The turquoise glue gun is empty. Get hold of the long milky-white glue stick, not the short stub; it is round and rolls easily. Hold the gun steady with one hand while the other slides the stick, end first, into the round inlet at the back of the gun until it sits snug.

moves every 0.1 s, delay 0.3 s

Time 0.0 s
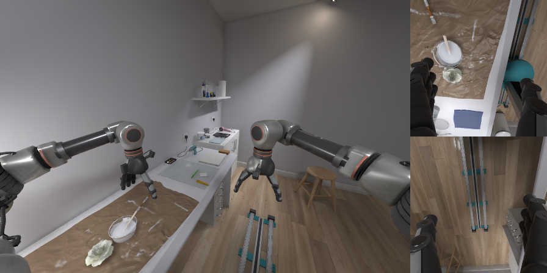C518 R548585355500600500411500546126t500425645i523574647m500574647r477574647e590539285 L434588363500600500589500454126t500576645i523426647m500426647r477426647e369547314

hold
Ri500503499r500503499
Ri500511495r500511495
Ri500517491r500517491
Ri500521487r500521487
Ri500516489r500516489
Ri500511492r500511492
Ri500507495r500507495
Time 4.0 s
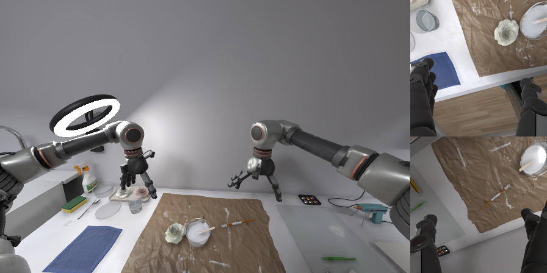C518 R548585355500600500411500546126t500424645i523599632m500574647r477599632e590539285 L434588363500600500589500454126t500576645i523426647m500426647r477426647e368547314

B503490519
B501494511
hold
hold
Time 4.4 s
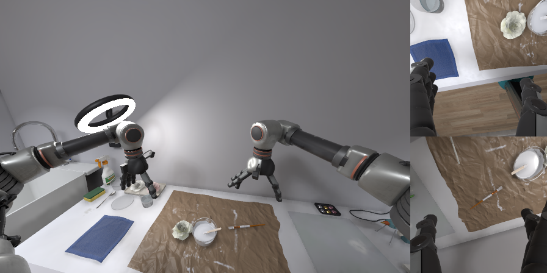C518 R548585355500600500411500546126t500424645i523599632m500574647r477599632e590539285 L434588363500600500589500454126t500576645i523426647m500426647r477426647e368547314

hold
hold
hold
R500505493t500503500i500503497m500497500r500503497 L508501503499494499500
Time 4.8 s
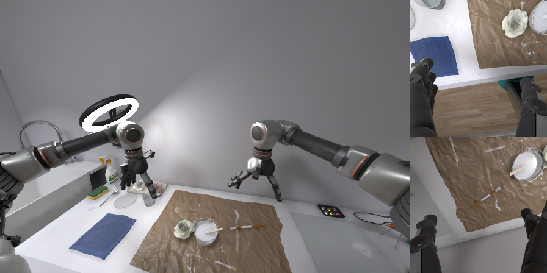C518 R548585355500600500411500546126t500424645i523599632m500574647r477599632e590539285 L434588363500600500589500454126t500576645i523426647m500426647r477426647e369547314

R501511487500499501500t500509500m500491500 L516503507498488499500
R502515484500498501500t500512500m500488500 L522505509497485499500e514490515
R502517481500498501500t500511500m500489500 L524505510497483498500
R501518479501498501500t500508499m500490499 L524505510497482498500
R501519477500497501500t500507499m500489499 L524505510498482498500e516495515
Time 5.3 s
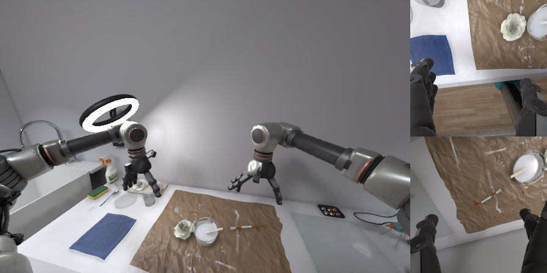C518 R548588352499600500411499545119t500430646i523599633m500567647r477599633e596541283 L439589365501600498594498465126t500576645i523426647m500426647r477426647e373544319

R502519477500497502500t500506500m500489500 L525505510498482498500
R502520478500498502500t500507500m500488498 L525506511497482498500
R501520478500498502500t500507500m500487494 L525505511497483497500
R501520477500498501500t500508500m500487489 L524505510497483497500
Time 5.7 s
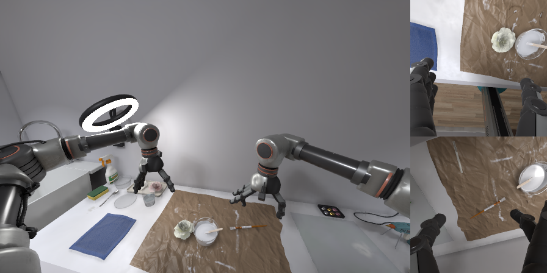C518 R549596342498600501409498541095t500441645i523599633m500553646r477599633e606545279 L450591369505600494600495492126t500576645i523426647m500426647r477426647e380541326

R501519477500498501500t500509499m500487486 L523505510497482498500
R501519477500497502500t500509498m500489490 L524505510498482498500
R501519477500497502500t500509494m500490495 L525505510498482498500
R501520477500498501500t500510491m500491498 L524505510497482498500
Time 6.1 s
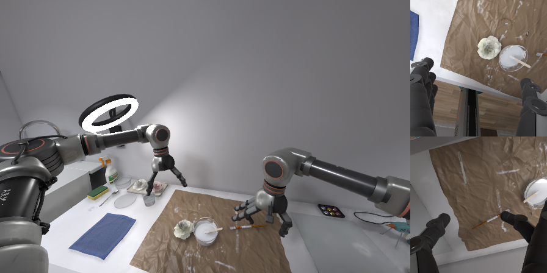C518 R549605332496600502408496538071t500448645i523599633m500536638r477599633e613550274 L461593374510599491598492520126t500576645i523426647m500426647r477426647e388538331

R501520477500498501500t500510488m500489499 L524505510497482498500e518495510
R501520478500498501500t500512489m500495500 L524506510497482498500e517495509
R501521479500498501500t500510492m500495500 L524505510498482498500
R501522480500498501500t500508496 L524505510498482498500
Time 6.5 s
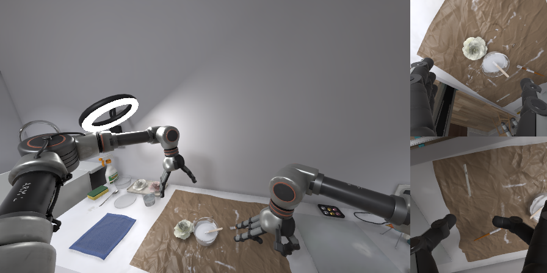C518 R549614322494600503406494535046t500460639i523599633m500524631r477599633e620555269 L472596378515598490588491547126t500576645i523426647m500426647r477426647e396536336

R501525485500498501500t500506499 L524505510497483497500
R501527490t500506500 L525505510497483497500
R500528495t500506501 L525506510497482498500
R500528498t500505500 L524505510497482498500
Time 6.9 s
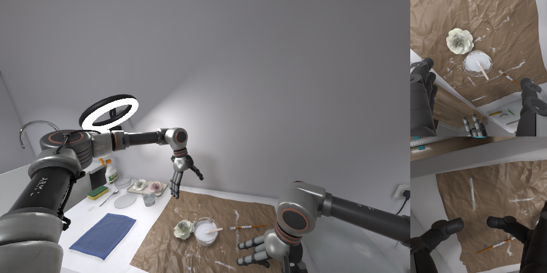C518 R550624313493600503406492532028t500472628i523599633m500518631r477599633e624561266 L483598383520597491572491569126t500576645i523426647m500426647r477426647e404536341

R500526499t500505500 L524505510498482498500
R500523500t500501499m500498499 L524505510498482498500
R500521501t500504498i500502498m500492497r500502498 L522505509498484498500
R500519500t500500499i500504496m500499500r500504496 L520505508498486498500e515498504
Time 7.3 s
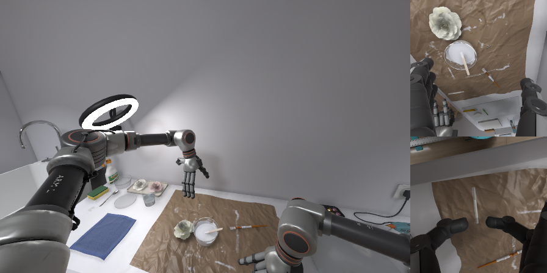C518 R550636310492600503405492531022t500478629i523599633m500517630r477599633e624568265 L494601387526596492550494587126t500576645i523426647m500426647r477426647e412537344

R500515500t500504499i500502498m500495498r500502498 L516503506498488498500
R500513500t500501501i500504496m500504502r500504496 L512502504499491499500
Ri500506494r500506494 L506501503500495499500
R500502500i500507494r500507494 L502500501
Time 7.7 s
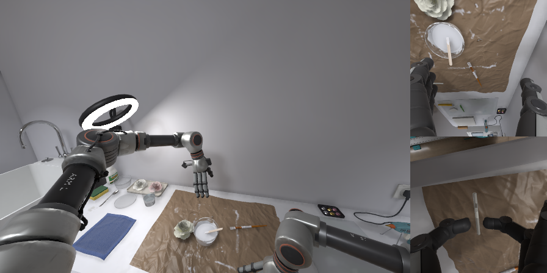C518 R550645310492600503405492531016t500480628i523598633m500514629r477598633e623573265 L504603391530595495527496596126t500576645i523426647m500426647r477426647e419536346

L500500500
Ri500504496m500501500r500504496 L500500500500500500500
R500501500i500501499r500501499
R500510500500499501500
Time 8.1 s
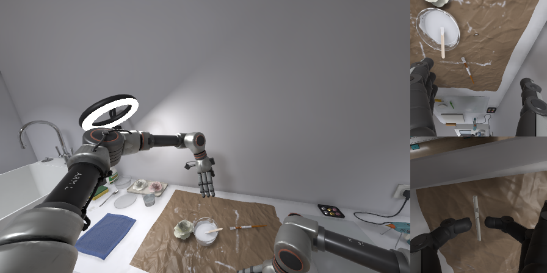C518 R550648311492600503405492531018t500481629i523601631m500517631r477601631e623574265 L506603392531595497521496598126t500576645i523426647m500426647r477426647e420537346

R499519500
R499519499
R500514499
R500508500
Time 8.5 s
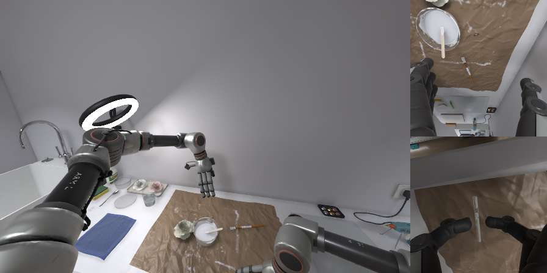C518 R550651311491600503405491530018t500481629i523603629m500517631r477603629e623577265 L506603392531595497521496598126t500576645i523426647m500426647r477426647e420537346

hold
hold
hold
hold
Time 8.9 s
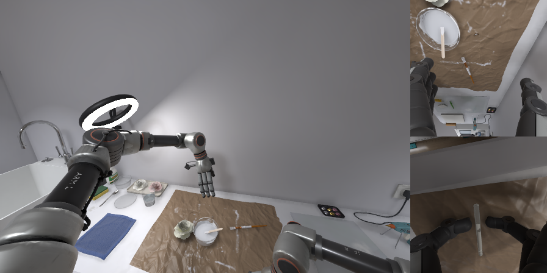C518 R550656310491600503405491530018t500482628i523603629m500517631r477603629e622579265 L506603392531595497521496598126t500576645i523426647m500426647r477426647e420537347

Rt500504501m500495500
R500500500
Rm500495500
Rt500503501m500495500
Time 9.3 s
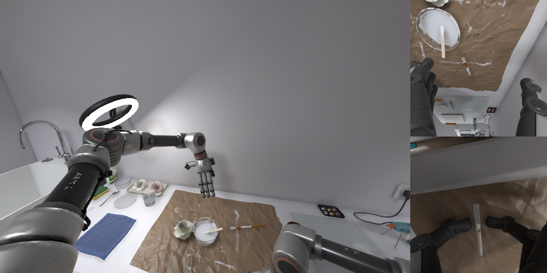C518 R550656310492600503405491530018t500482628i523603629m500517631r477603629e622579265 L506603392531595497521496598126t500576645i523426647m500426647r477426647e420537347

Rt500503501m500495500
Rt500503500m500495500
Rt500504500m500495500
Rt500504500m500495500
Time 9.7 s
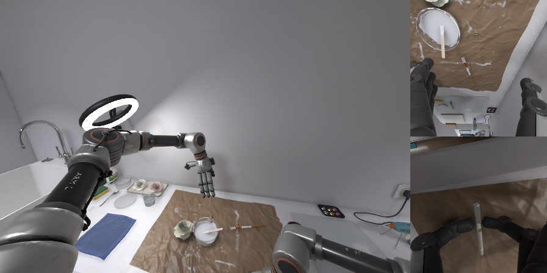C518 R550656310491600503405491530007t500486629i523603629m500511631r477603629e623579265 L506603392531595497521496598126t500576645i523426647m500426647r477426647e420537346

Rt500501499i500499501m500497498r500499501
Rt500503498i500496503m500493496r500496503
Ri500494505r500494505
Ri500494505r500494505
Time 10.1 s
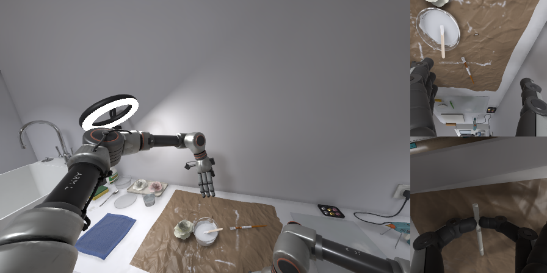C518 R550656310491600503405491530002t500488629i523603629m500508632r477603629e623579265 L506603392531595497521496598126t500576645i523426647m500426647r477426647e420537346

Ri500494505r500494505
Ri500494505r500494505
Ri500493505r500493505
hold
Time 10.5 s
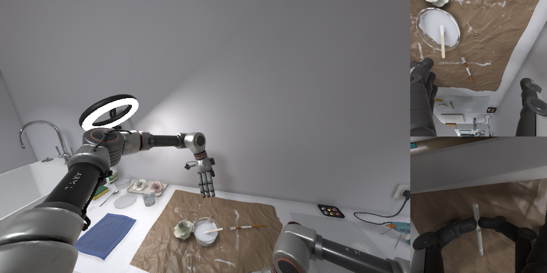C518 R550656310491600503405491530001t500488629i523597634m500507631r477597634e623579265 L506603392531595497521496598126t500576645i523426647m500426647r477426647e420537346

Ri500498501r500498501
Ri500498501r500498501
Ri500498501r500497501 Lt500498500i500502500m500502500r500502500
R500494500i500499500r500499500 L501500500t500493500i500507500m500507500r500507500
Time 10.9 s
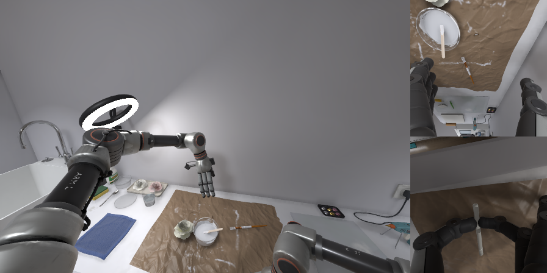C518 R550656310491600503405491530001t500488629i523590639m500507631r477590639e623579265 L506603392531595497521496598126t500576645i523426647m500426647r477426647e420537346

R500486500i500503498r500503498 L502500499t500488500i500512500m500512500r500512500
R500475501t500504498i500505497m500493496r500505497 L503500498t500489500i500511500m500511500r500511500
R500464500i500505497r500505497 L504500498t500491500i500511500m500511500r500511500
R500455501t500505497m500492495 L504500498t500493500i500511500m500511500r500511500
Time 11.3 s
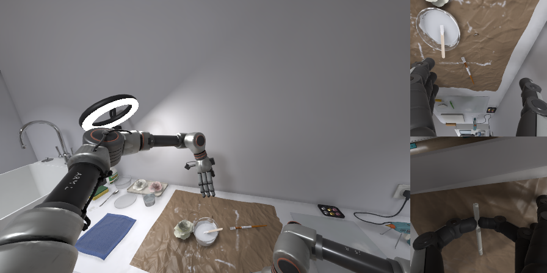C518 R550654310491600503405491530001t500488629i523588640m500507631r477588640e623577265 L506603392531595497521496598122t500571645i523431647m500431647r477431647e421537346

R502451502499498499500m500491495r500501499 L505500497t500494500i500511500m500511500r500511500
R507459508500493498500 L506500497t500494500i500511500m500511500r500511500
R512472515502487496500t500506497i500499500m500489494r500499501 L507500497t500493500i500511500m500511500r500511500
R516483518503484495500 L508500496t500492499i500511500m500511500r500511500
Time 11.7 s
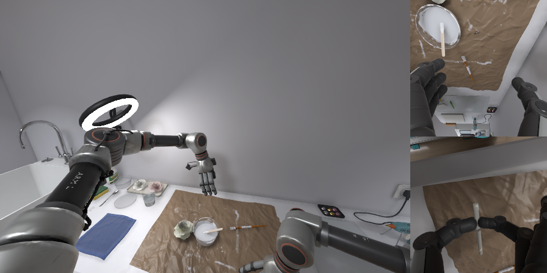C518 R550637311491600503405491530001t500488629i523593637m500507631r477593637e625567265 L508603391531595497521496598097t500560646i523446647m500446647r477446647e422536347

R517489519503483494500t500507495i500498501m500488492r500498501 L509500495t500491499i500504500m500504500r500504500
R517491519503483494500 L510500495t500490500i500504500m500504500r500504500
R516491519503483494500t500508495i500498501m500487491r500498501 L510500495t500490500
R517492519504484494500 L511501494t500497500i500503500m500503500r500503500
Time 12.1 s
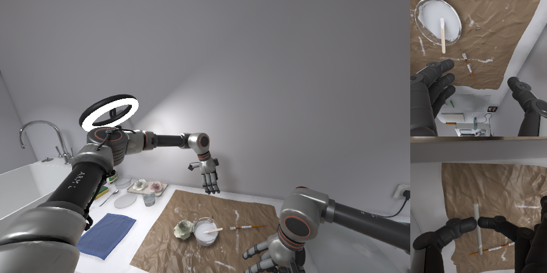C518 R556625317497600505401496510000t500488629i523592637m500506631r477593637e624561266 L511603389531595497521496598077t500553645i523458647m500458647r477458647e424536347

R517491520504484494500t500509494i500498502m500485489r500498501 L512501494t500501500i500501500m500501500r500501500
R517491519503483494500 L513500494t500497500
R517491519503483494500t500510493i500497502m500484488r500498502 L513500493t500493499i500503499m500503499r500503499
R517491519504483495500 L512500493t500482498i500509499m500509499r500509499
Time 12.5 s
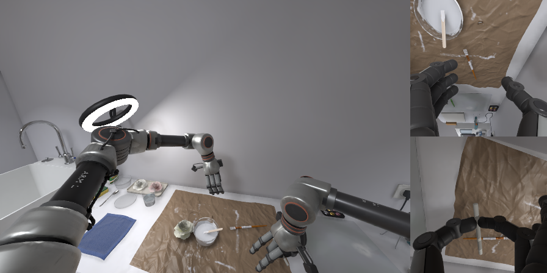C518 R563621326504599510401505484000t500488629i523590638m500506631r477590638e624557266 L516603387531595497521496598066t500545645i523461647m500461647r477461647e427535348

R516491519504483495500t500511493m500482487r500497502e501490498 L513500494t500498500i500499500m500499500r500499500
R516491519503483494500i500498501r500498501 L513500494t500502500i500497500m500497500r500497500
R517491519503483494500t500512492m500481486 L512500494
R517492518504483494500i500498501m500480485r500498501 L511500494i500498500m500498500r500498500
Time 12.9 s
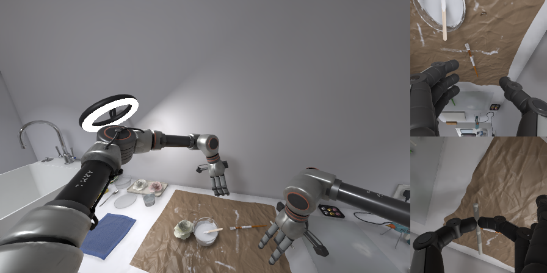C518 R571617334508598516410514459000t500488629i523587640m500506631r477589640e624553266 L522603384531595497521496598053t500536644i523465646m500465646r477465646e431535348

R517491518504484494500 L511500494
R517491518504484495500t500513491i500497501m500479484r500497502 L510500495e509496500
R517491519504483495500 L509500495
R518491519503483494500t500514490i500498501m500478482r500497501 L509500495
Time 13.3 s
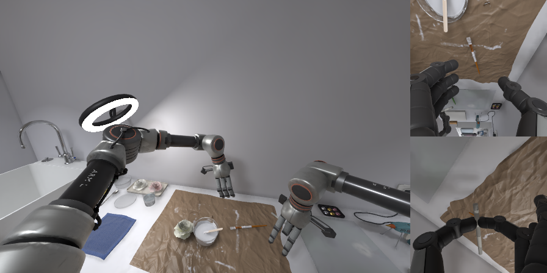C518 R579613343512596524425525438000t500488629i523585641m500506631r477586641e624551265 L527603381531595497521496598061t500540645i523461646m500461646r477461646e435534348

R517491519503483494500t500515490i500498501m500477482r500499500 L509500496
R517491519504483494500m500477481r500498501 L508500497
R517491519504484495500t500515489i500498502m500476480r500498501 L508500496
R516492517503485495500 L507500496
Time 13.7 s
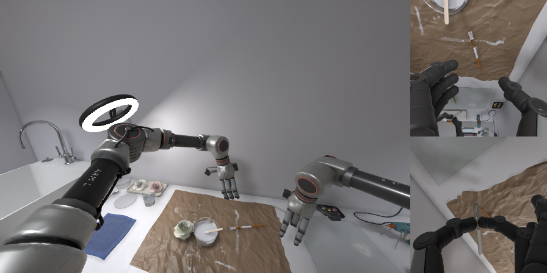C518 R586609352513594531446533423000t500488629i523583642m500506631r477582643e625550264 L531603379531595497521496598062t500540645i523461646m500461646r477461646e438533348

R514493515503486495500t500516488i500497501m500475479r500497501 L506500497
R511494513503488496500 L506500497
R509496510502491497500 L505500497
R506497506501494498500 L503500498
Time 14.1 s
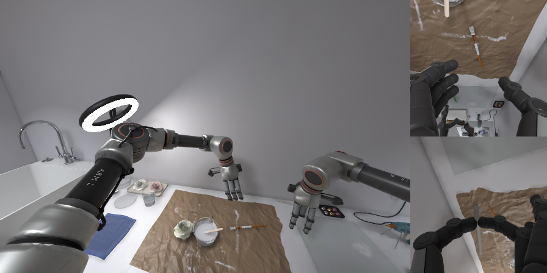C518 R594605360512592538469540414000t500489629i523581644m500507631r477581644e625550264 L535603377531595497521496598062t500540645i523461646m500461646r477461646e441533348

R502498502501498499500
hold
R500500500 L500500500
Ri500499501r500499501
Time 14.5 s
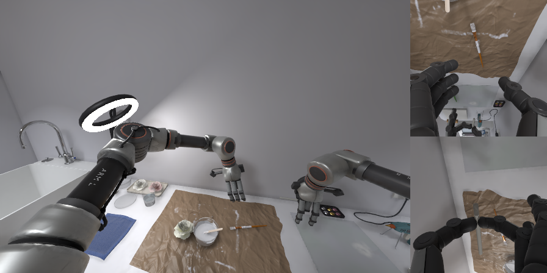C518 R597604363510590542482543412000t500489629i523578644m500507631r477579645e626550263 L536603376531595497521496598062t500540645i523461646m500461646r477461646e442533348

B501498500
B502493500
B504486500
B506479500
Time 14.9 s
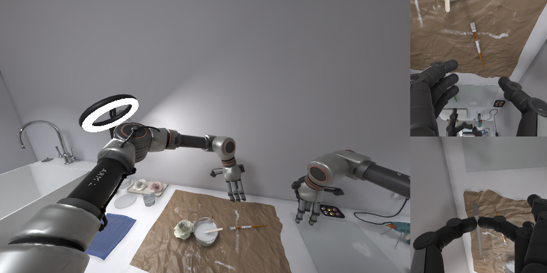C518 R597604363511590542481544412000t500489629i523578645m500507631r477578645e626550263 L537603376531595497521496598062t500540645i523461646m500461646r477461646e442533348

B507472500
B509467501
B511462501
B512456500
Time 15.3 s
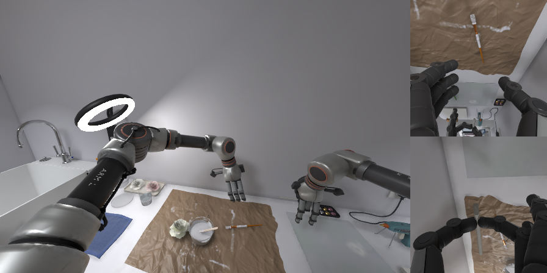C518 R597604363511590542481544412000t500489629i523577645m500507631r477578645e626550263 L537603376531595497521496598062t500540645i523461646m500461646r477461646e442533348

L501500500 B513451500
B514447501
B515444501
B517440501
